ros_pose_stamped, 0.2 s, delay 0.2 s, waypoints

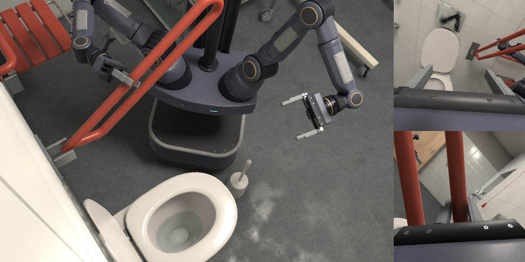R 373 -219 985, 49 86 14, 46 -39 80, 30. L 356 304 907, 53 -84 -7, -80 -53 27, 110. Camera 1045 0 2041, -46 0 -89, -16 98 9
right_pose: {position: {x: 0.3730, y: -0.2195, z: 0.9846}, orientation: {x: -0.356, y: -0.549, z: -0.755, w: 0.046}}
right_gripper: {position: 0.0300}
left_pose: {position: {x: 0.3556, y: 0.3038, z: 0.9072}, orientation: {x: 0.683, y: -0.261, z: 0.545, w: 0.410}}
left_gripper: {position: 0.1100}

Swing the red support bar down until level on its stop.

right_pose: {position: {x: 0.3392, y: -0.1816, z: 0.8937}, orientation: {x: -0.272, y: -0.657, z: -0.703, w: -0.009}}
right_gripper: {position: 0.0259}
left_pose: {position: {x: 0.3562, y: 0.3035, z: 0.9071}, orientation: {x: 0.683, y: -0.261, z: 0.545, w: 0.410}}
